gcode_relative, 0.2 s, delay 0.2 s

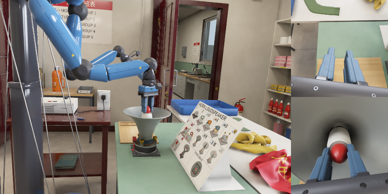R 540 -11 225, 0 0 -100, -66 -75 0, 32. L 461 351 354, 70 14 -70, 9 -99 -11, 22. Base. Camera 641 -1115 493, -10 98 -18, 99 11 5

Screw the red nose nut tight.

T1 G91 G1 X-0.2 Y0.9 Z-0.1 A0.0 B0.0 C-23.9 S29.9
